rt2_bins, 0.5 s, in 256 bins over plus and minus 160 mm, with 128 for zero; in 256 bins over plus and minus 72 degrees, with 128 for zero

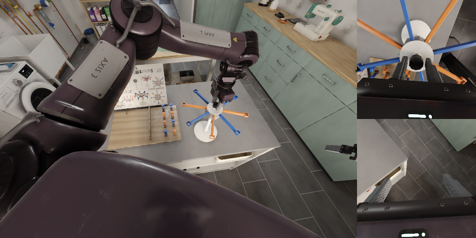R 431 -467 1224, 51 -23 -83, -12 -97 20, 110. L 541 -10 1153, 0 0 -100, -81 -59 0, 37. Base. Head 22 57. Camera 121 22 1610, 50 20 -84, 37 -93 0

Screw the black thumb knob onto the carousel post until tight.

0 128 128 128 128 128 128 0 128 128 128 128 128 128 206 128 128 128 128 128
